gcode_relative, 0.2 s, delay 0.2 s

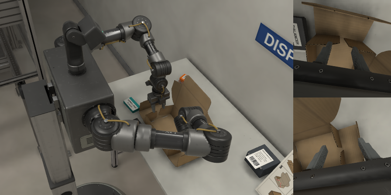R 509 -183 1007, 41 14 -90, 5 -99 -14, 77. L 475 101 966, 7 0 -100, 100 2 7, 49. Base. Camera -132 -946 2260, 32 63 -71, 91 -42 4

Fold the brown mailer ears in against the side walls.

T1 G91 G1 X-1.3 Y-3.1 Z-37.3 A6.0 B3.5 C1.1 S110.0
T2 G91 G1 X-0.2 Y-2.1 Z-1.5 A0.5 B2.0 C1.1 S42.1
